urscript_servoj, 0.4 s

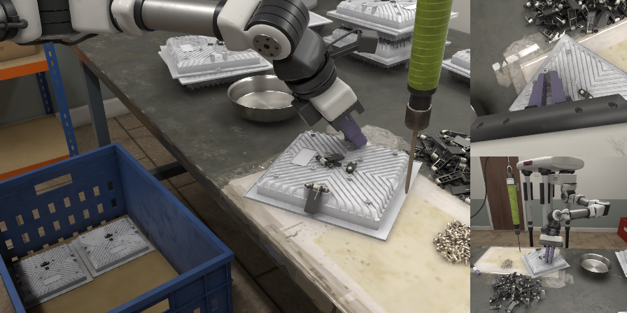R joints 7 84 90 98 123 68 -52, 600 -543 47, 30 -48 -82, -85 -53 -1, 9. Torso joints 546. Camera -71 -542 417, 82 23 -52, 25 -97 -3
servoj([0.1228, 1.4660, 1.5701, 1.7100, 2.1434, 1.1868, -0.9053])
rq_move(234)
set_torso([0.546])

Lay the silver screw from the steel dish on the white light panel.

servoj([0.1228, 1.4707, 1.5654, 1.7111, 2.1377, 1.1907, -0.9041])
rq_move(233)
